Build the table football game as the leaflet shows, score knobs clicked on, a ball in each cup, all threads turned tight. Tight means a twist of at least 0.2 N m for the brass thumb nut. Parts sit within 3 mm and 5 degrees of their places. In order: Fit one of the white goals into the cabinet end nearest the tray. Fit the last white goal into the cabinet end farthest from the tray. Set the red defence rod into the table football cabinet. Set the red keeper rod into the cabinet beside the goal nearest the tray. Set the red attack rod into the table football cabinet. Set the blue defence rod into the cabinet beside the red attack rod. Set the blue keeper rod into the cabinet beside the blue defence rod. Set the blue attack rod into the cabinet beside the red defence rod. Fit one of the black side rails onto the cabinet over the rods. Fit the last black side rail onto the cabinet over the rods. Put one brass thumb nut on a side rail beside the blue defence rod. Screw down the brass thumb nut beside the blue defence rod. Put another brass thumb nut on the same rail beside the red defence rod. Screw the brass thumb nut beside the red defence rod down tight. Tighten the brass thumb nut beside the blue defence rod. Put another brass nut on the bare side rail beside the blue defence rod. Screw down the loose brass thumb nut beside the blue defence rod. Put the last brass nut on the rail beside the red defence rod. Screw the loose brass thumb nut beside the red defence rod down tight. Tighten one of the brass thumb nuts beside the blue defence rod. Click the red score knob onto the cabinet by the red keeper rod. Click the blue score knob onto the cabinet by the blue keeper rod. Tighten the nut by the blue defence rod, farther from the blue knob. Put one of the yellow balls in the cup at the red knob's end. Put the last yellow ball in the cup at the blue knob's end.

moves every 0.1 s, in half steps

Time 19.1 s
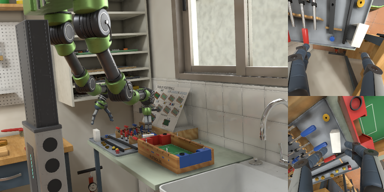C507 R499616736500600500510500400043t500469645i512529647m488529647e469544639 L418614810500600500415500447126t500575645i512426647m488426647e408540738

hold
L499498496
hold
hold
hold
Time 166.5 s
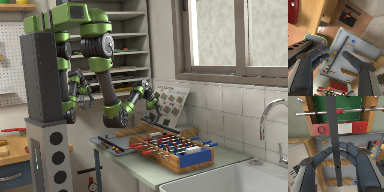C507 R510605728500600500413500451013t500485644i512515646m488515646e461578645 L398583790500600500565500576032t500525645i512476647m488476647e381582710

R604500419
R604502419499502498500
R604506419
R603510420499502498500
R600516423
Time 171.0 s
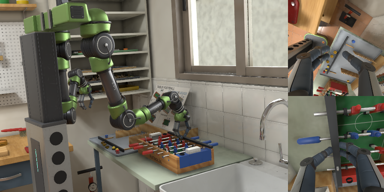C507 R548621700498600494411495454013t500484644i512514646m488514646e470578638 L398583789500600500565500576032t500525645i512476647m488476647e381582710

hold
hold
hold
hold
hold
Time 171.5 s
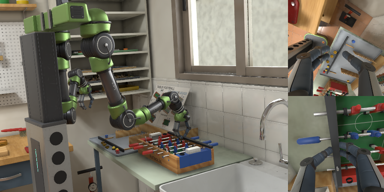C507 R547621700498600494411495454013t500484644i512514646m488514646e469578638 L398583789500600500565500576032t500525645i512476647m488476647e381582710

hold
hold
hold
hold
hold
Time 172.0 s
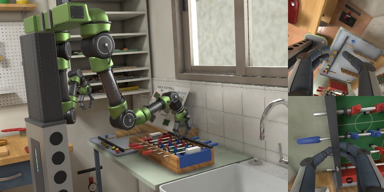C507 R547621700498600494411495454013t500484644i512514646m488514646e469578638 L398583789500600500565500576032t500525645i512476647m488476647e381582710

hold
hold
hold
hold
hold
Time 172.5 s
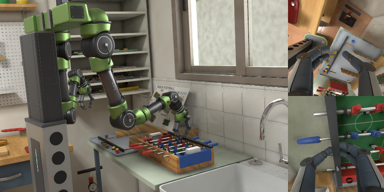C507 R548621700498600494411495454013t500484644i512514646m488514646e469578638 L398583789500600500565500576032t500525645i512476647m488476647e381582710

hold
hold
hold
hold
hold
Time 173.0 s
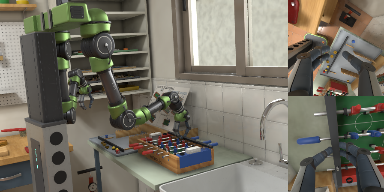C507 R548621700498600494411495454013t500484644i512514646m488514646e469578638 L398583789500600500565500576032t500525645i512476647m488476647e381582710

hold
hold
hold
hold
hold
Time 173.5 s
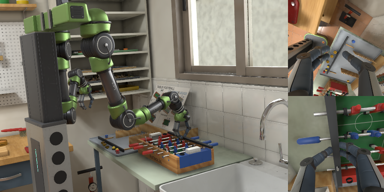C507 R548621700498600494411495454013t500484644i512514646m488514646e469578638 L398583789500600500565500576032t500525645i512476647m488476647e381582710

hold
hold
hold
hold
hold
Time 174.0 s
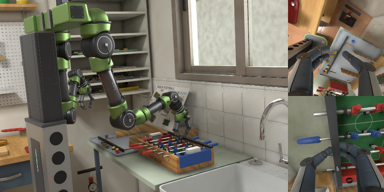C507 R548621700498600494411495454013t500484644i512514646m488514646e469578638 L398583789500600500565500576032t500525645i512476647m488476647e381582710

hold
hold
hold
hold
hold
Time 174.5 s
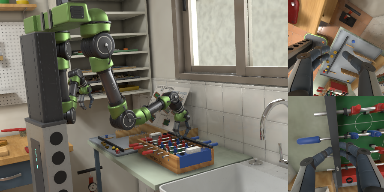C507 R548621700498600494411495454013t500484644i512514646m488514646e469578638 L398583789500600500565500576032t500525645i512476647m488476647e381582710

hold
hold
hold
hold
hold
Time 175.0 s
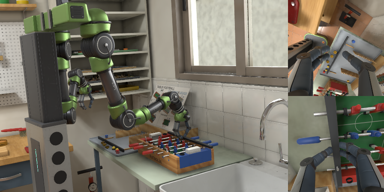C507 R548621700498600494411495454013t500484644i512514646m488514646e469578638 L398583789500600500565500576032t500525645i512476647m488476647e381582710

hold
hold
hold
hold
hold
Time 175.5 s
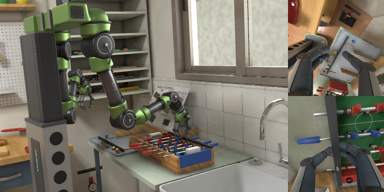C507 R548621700498600494411495454013t500484644i512514646m488514646e469578638 L398583789500600500565500576032t500525645i512476647m488476647e381582710

hold
hold
hold
hold
hold
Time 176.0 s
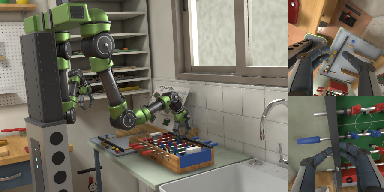C507 R548621700498600494411495454013t500484644i512514646m488514646e469578638 L398583789500600500565500576032t500525645i512476647m488476647e381582710

hold
hold
hold
hold
hold
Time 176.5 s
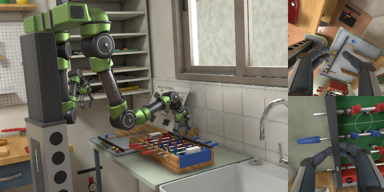C507 R548621700498600494411495454013t500484644i512514646m488514646e469578638 L398583789500600500565500576032t500525645i512476647m488476647e381582710

hold
hold
hold
hold
hold
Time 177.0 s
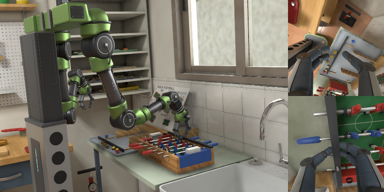C507 R548621700498600494411495454013t500484644i512514646m488514646e469578638 L398583789500600500565500576032t500525645i512476647m488476647e381582710

hold
Ri500487494
hold
hold
hold
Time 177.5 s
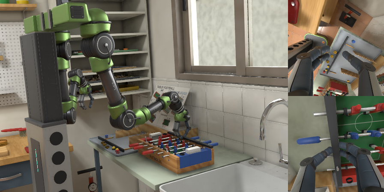C507 R548621700498600494411495454013t500484644i512514646m488514646e469578638 L398583789500600500565500576032t500525645i512476647m488476647e381582710

hold
hold
hold
hold
hold
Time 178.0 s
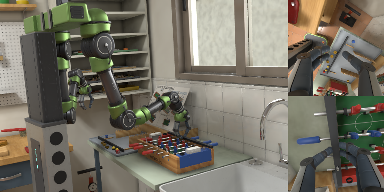C507 R548621700498600494411495454013t500484644i512514646m488514646e469578638 L398583789500600500565500576032t500525645i512476647m488476647e381582710

hold
hold
hold
hold
hold
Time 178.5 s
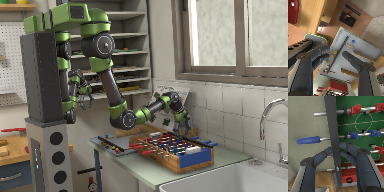C507 R548621700498600494411495454013t500484644i512514646m488514646e469578638 L398583789500600500565500576032t500525645i512476647m488476647e381582710

hold
hold
hold
Rt500507498i500493497m500494498
Rt500501500i500499500m500499500
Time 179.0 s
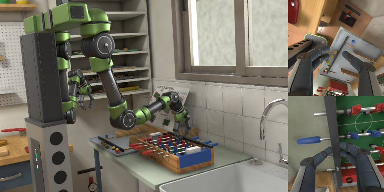C507 R548621700498600494411495454013t500484644i512514646m488514646e469578638 L398583789500600500565500576032t500525645i512476647m488476647e381582710

Rt500499500i500501500m500501500
Rt500498500i500502500m500503500
Rt500497500i500503500m500504500
Ri500503500
Ri500504500m500503500
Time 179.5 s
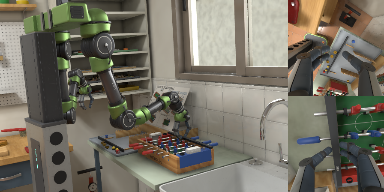C507 R547621700498600494411495454020t500480645i512517646m488518646e469578638 L398583789500600500565500576032t500525645i512476647m488476647e381582710

Rt500498500m500503500
Ri500503500
Rt500498500
hold
hold
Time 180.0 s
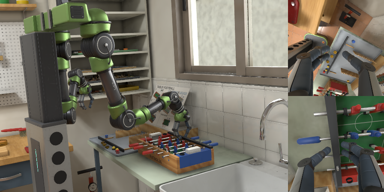C507 R548621700498600494411495454026t500478645i512521646m488521646e470578638 L398583789500600500565500576032t500525645i512476647m488476647e381582710

R499494498
R499480498
R494464500
R482456507
R460456518
